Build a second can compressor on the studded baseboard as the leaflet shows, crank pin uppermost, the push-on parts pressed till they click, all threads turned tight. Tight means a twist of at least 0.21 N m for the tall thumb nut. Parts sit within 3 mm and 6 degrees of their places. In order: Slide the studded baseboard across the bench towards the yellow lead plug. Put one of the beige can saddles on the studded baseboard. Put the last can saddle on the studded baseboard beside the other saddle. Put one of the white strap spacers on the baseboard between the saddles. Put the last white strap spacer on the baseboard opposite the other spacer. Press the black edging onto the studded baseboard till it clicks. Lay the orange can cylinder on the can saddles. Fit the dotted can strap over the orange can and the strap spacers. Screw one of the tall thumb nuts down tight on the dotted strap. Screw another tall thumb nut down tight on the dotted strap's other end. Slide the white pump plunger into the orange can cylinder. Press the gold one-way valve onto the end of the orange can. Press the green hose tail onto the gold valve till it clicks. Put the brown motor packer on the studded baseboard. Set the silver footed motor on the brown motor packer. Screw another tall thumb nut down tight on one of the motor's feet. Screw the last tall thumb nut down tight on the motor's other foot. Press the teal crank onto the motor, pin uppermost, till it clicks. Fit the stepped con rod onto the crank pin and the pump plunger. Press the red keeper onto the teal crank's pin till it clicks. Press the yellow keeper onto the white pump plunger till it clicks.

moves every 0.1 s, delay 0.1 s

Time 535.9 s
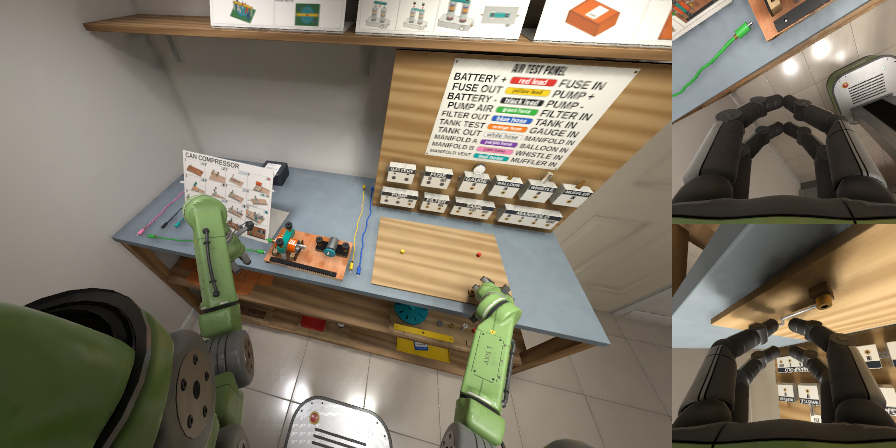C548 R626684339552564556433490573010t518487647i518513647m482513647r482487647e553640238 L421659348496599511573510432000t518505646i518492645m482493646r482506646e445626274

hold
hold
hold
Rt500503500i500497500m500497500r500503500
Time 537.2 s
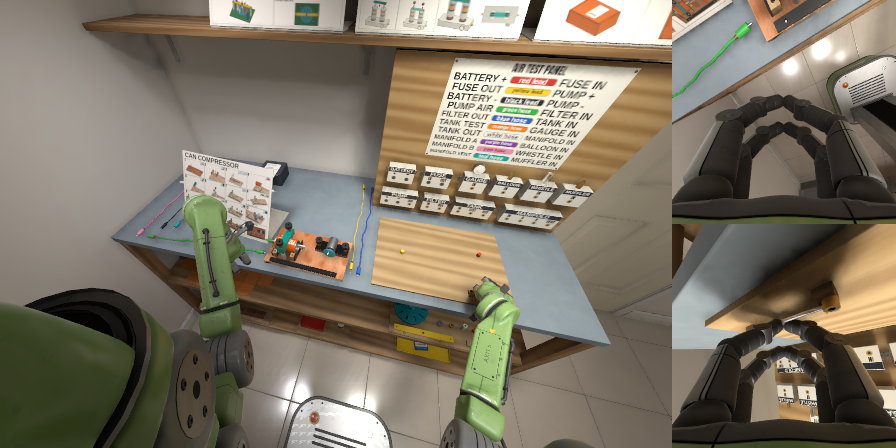C548 R627686340552564557432490573000t518492646i518508646m482506646r482494646e553640239 L421659348496599511573510432000t518505646i518492645m482493646r482506646e445626273

hold
R500500499i500491496
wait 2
R501487506499498499500
R499473514497495497500
R489466526494489494500
R475469535491484492500t500504498i500494497m500496498r500504498
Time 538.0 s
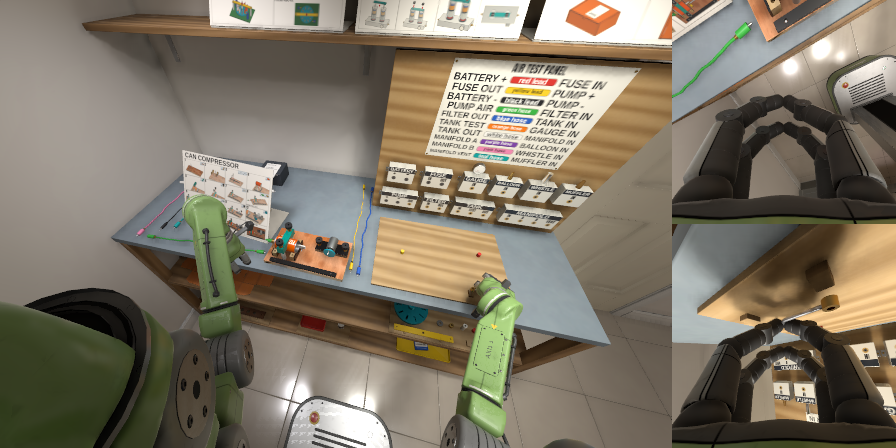C548 R627680343551564557430493571000t518492647i518508646m482506646r482494646e554639241 L421659348496599511573510432000t518505646i518492645m482493646r482506646e445626273

R462475539489480490500i500495498m500497499r500504499
R454481537488478489500
R448486534488476488500e496490516
R446489531489475487500m500496498e494489515 Le500500500
